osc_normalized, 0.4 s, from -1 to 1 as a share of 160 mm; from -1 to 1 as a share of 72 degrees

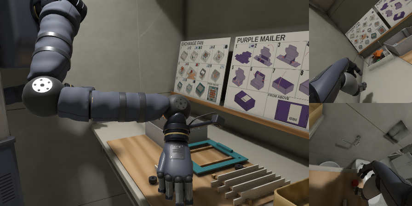R 5 -657 846, 0 0 -100, -89 -46 0, 31, tips 15 24 124, 23 70 125, 7 70 125, -10 40 66, -21 39 59. L 370 -5 929, 47 -24 -85, -76 39 -53, 12, tips 15 -28 124, 15 -66 125, 6 -44 74, -10 -40 66, -21 -40 59. Base. Camera -427 -875 1189, 81 54 -22, 55 -83 -3

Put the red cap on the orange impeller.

[-0.001, -0.002, -0.023, 0.000, 0.000, 0.000, 0.37, 0.000, 0.013, 0.000, 0.000, -0.013, 0.000, 0.000, -0.013, 0.000, 0.000, 0.000, 0.000, 0.000, 0.000, 0.000, 0.000, 0.000, 0.000, 0.000, 0.000, 0.000, 0.76, 0.000, 0.000, 0.000, 0.000, 0.000, 0.000, 0.000, 0.000, 0.000, 0.000, 0.000, 0.000, 0.000, 0.000, 0.000, 0.000, 0.000, 0.000]
